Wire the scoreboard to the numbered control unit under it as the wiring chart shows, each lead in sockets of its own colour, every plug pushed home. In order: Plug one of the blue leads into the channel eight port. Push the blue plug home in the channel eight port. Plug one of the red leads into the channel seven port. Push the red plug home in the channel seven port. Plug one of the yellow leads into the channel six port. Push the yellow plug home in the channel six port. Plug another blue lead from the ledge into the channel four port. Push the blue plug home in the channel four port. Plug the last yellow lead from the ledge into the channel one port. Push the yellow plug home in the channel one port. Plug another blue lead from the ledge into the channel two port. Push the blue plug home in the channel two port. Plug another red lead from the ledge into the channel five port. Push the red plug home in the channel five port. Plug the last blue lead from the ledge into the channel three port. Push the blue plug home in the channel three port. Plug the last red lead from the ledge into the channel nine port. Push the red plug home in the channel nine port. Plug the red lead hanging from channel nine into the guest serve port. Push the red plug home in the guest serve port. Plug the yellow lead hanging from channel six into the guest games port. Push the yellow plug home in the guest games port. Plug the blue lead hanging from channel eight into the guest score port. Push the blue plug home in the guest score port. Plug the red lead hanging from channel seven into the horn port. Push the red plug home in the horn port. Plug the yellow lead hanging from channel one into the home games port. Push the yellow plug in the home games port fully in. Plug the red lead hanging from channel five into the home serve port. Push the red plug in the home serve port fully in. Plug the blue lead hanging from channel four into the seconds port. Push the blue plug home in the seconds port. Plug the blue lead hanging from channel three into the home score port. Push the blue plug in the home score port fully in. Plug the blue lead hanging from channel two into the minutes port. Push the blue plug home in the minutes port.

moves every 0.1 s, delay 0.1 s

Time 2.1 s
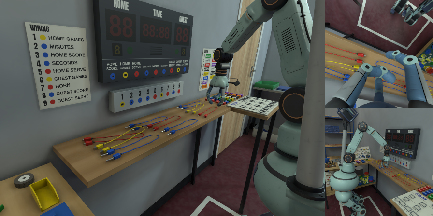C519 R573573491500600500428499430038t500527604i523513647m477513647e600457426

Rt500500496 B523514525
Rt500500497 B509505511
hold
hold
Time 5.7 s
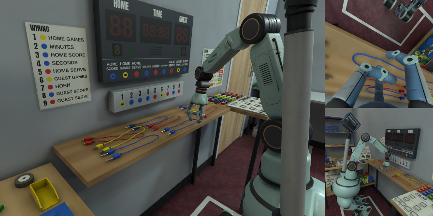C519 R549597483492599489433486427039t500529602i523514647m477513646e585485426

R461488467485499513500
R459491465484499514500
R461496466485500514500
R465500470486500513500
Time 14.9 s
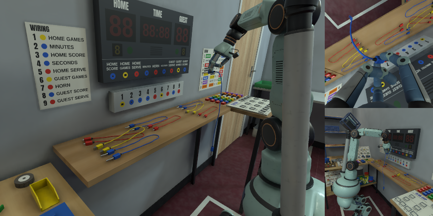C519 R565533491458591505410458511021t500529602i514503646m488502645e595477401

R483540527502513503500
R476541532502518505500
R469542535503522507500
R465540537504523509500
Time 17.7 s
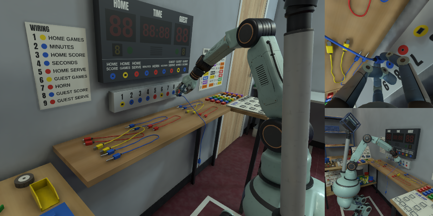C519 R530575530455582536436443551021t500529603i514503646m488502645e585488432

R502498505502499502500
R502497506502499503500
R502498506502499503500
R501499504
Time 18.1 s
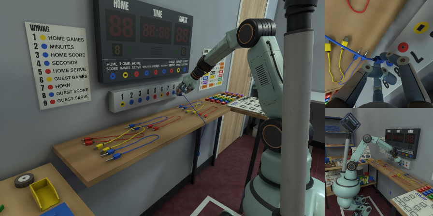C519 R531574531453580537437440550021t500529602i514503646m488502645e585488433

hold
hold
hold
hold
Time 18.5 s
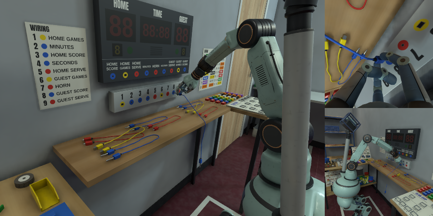C519 R531573532452579538438438548021t500529602i514503646m488502645e585488433

hold
hold
hold
hold
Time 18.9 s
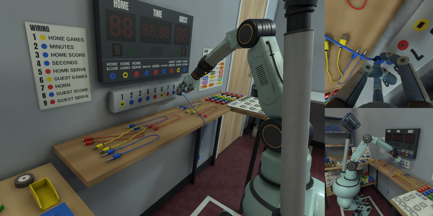C519 R531573532452579538438438548021t500529602i514503646m488502645e585488433

hold
hold
hold
hold
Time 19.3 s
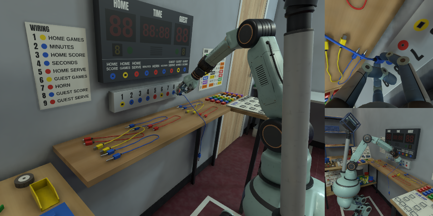C519 R531573532452579538438438548021t500529602i514503646m488502645e585488433

hold
R500500501
R499500502
R498500503
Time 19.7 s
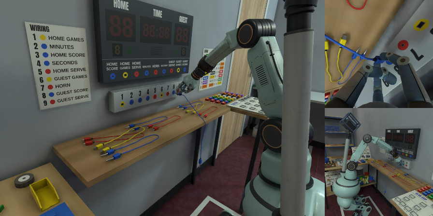C519 R531573533452579538438438548021t500529603i514503646m488502645e585488433

R497500503
R496500502
R497500502
R498500502
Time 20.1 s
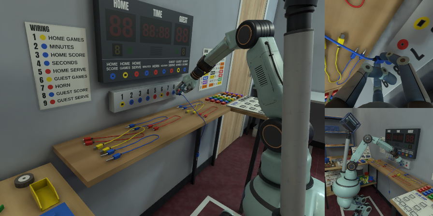C519 R530573534452579538438439549021t500529602i514503646m488502645e585489434

hold
hold
hold
hold
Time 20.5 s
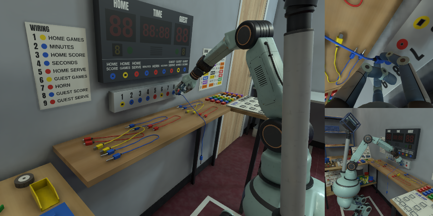C519 R530573534452579538438438548021t500529602i514503646m488502645e585489435

hold
hold
hold
hold
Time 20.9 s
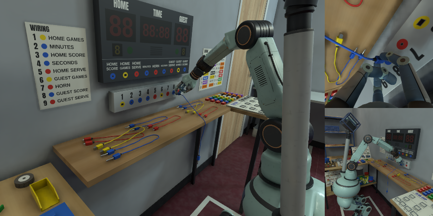C519 R530573534452579538438438548021t500529602i514503646m488502645e585489435

hold
hold
hold
hold
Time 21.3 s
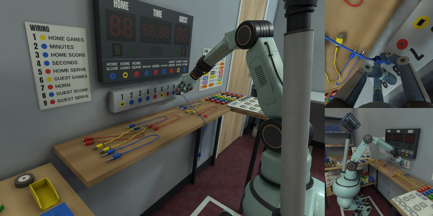C519 R530573534452579538438438548021t500529602i514503646m488502645e585489435

hold
hold
hold
R498499502
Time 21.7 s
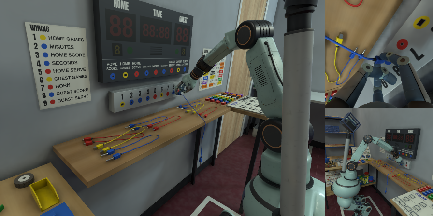C519 R530573534452579538438438548021t500529603i514503646m488502645e585489435

R495499504
R493499506
R492499507
R494499505
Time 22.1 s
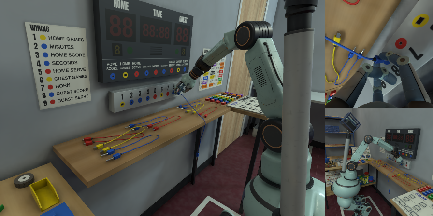C519 R528573535452579538438439549021t500529602i514501645m488500644e584490436

hold
hold
hold
hold
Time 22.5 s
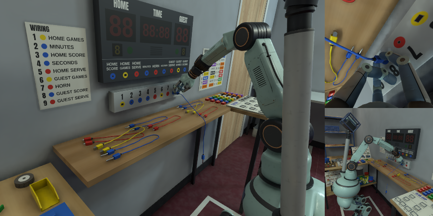C519 R527573536452579538438439549021t500529602i515501645m488500644e584491437

hold
hold
Rt500499497i494501498m505501498
Rt500499498i506504499m494504499
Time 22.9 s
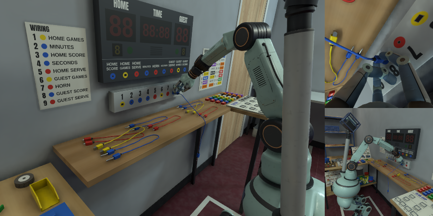C519 R527573536452579538438439549021t500529602i515501645m488500644e584491437

hold
Ri506504499m494504499
Rt500500501i507506500m494505499
Ri506507502m492509502
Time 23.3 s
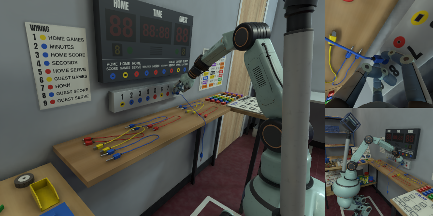C519 R527573537452579538438438549027t500528600i520504644m483503643e583491437

Rt500501502i503507502m494508503
Ri500505502m496506504
Rt500500501m499503502
hold
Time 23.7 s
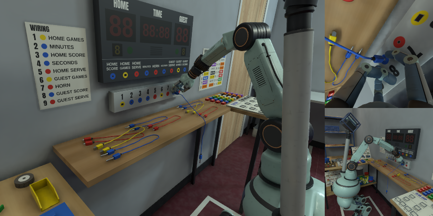C519 R527573537452579538438438548038t500529602i524512646m476512645e583491437

hold
Rm501500500
hold
hold
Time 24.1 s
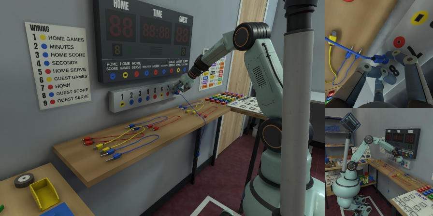C519 R527573537452579538438438548039t500528603i523513646m476513646e583491437

hold
hold
hold
hold
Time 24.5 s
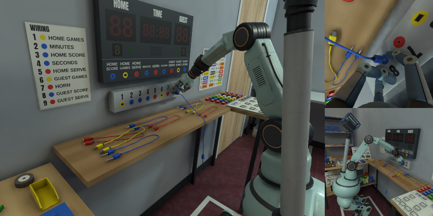C519 R527573537452579538438438548038t500528602i523513646m477513646e583491437

hold
hold
hold
R502500498499501499500
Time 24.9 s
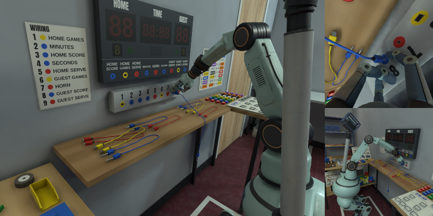C519 R527573537452579538438438548038t500528603i523513646m477513646e583491437

R504500495498503497500
R508500492496504494500
R510501490494505492500
R509501491494504494500
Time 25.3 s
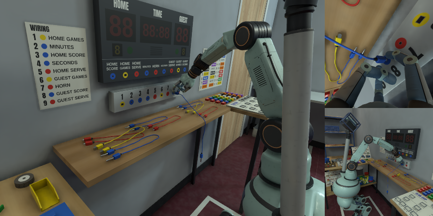C519 R529573535456582537437443552038t500528602i523513646m477513646e583490435

R507501494496503495500
hold
R501500499
hold
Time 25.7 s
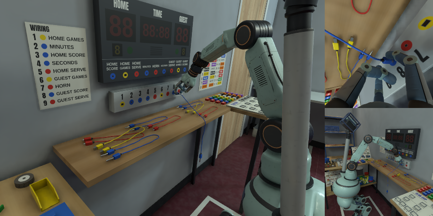C519 R532573532464587534436451559038t500528602i523513646m477513646e583489434

hold
hold
hold
hold
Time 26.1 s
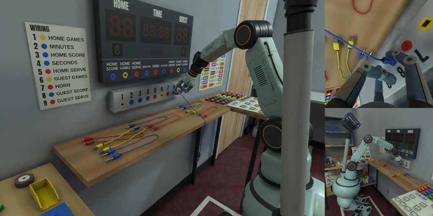C519 R532573532464587533436451559038t500528602i523513646m477513646e583489434

hold
Ri495498500m505498500
Ri493497501m507497501
Ri493497501m507496501
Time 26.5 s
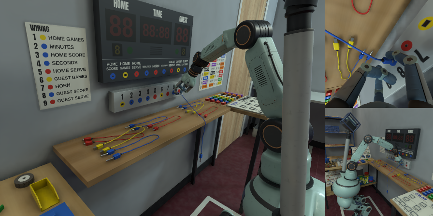C519 R532573532464587533436451559037t500528602i523513647m478513646e583489434

Ri494496501m506496501
Ri493496500m507496500
Ri492495499m508495499
Ri491495498m509495498
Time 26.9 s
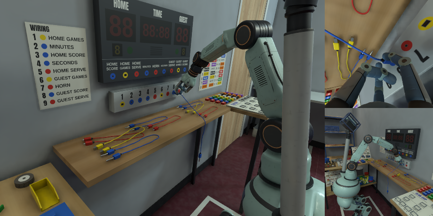C519 R532573532464587533436451559025t500528603i515508648m486508648e583489434

Ri490494497
Ri489494495m505497498
Rm508496496
Rm511495495
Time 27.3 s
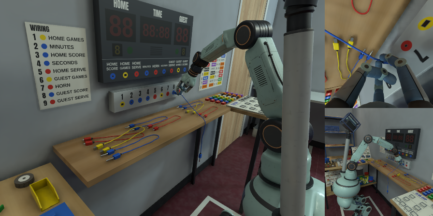C519 R532573532464587533436451559016t500528603i509504648m491504647e583489434

Rt500500497m513495493
Rm514495492
R500500500m515496491
R497501503m516497491
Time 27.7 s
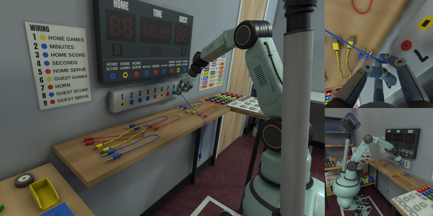C519 R532573532464587534436451559015t500528600i510503647m493503646e583489434

R493501506
R490500509
R488500511t500500502m501505501
R487500512m501512503
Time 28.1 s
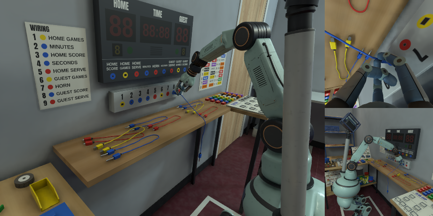C519 R530573533464587533435451559015t500528600i511496646m495497644e582491436

R487500512t500500502m497515505
R490500509m495517507
Rt500500498m494517507
Rt500499497m493518507
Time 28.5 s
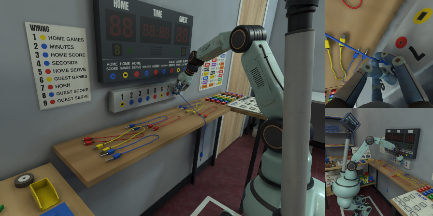C519 R527573536464588533435452559018t500528602i510493644m492493643e581493439

hold
R495501506
hold
hold
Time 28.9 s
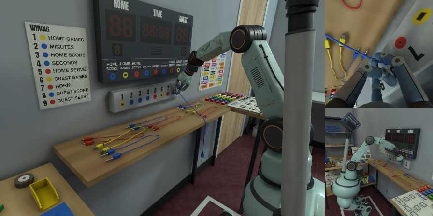C519 R527573536464588533435452559018t500527599i509492644m491493644e581493439

Rt500501502i505504503m496505502
Ri507504500m494504500
Rt500501503
Rt500500501i504508500m495507500
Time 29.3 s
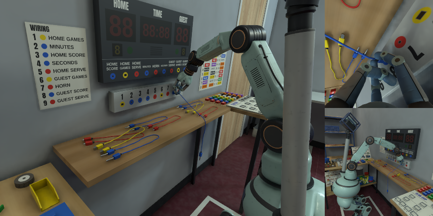C519 R526572537464587533435452559022t500528601i511490643m489491642e581493439

Rt500499498i501513501m494505499
Ri503515503m492505501
Ri505516505m489505502
Ri509517506m491504502
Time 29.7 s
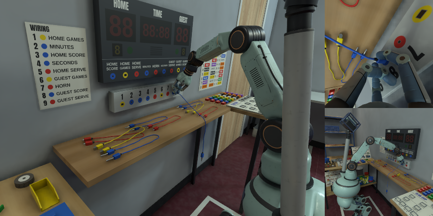C519 R526573537464587533435451559025t500527600i515497642m482499643e580493440

Ri513511505
Rt500501501i513505504m499504502
Ri504500501m502506502
Rt500501502i498499499m502506502
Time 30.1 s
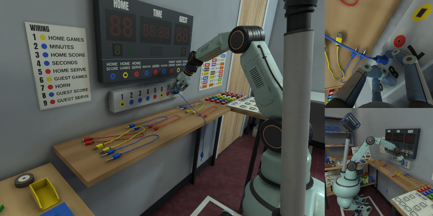C519 R526573537464587533435451559040t500527600i527512648m473504645e580493440

Rt500500502i496499498
Rt500500502i496500499m501503500
Ri498501499m501503500
Ri498502500m501503500
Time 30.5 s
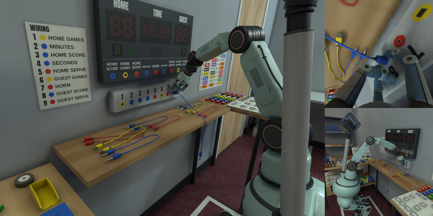C519 R526573537464587533435451559039t500528602i525511647m476510647e580493440

hold
hold
hold
Ri499501500
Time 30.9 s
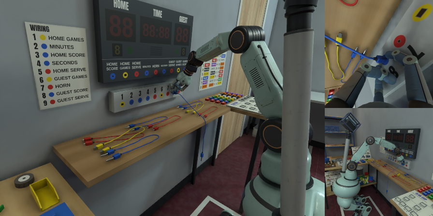C519 R526573537464587533435451559038t500528603i523512647m477512647e580493440

hold
R500498499
R501495498i500502500
R501493492499496499500
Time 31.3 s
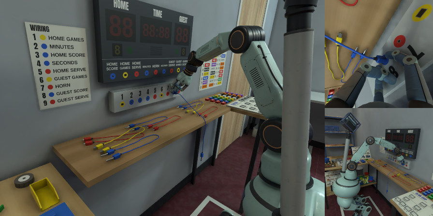C519 R526572537464587533435451559038t500528603i523513647m477513647e580493439

R500493484498490498500i501500500
R498496473498484497500i500499500
R495501464497477496500
R491506458496472496500
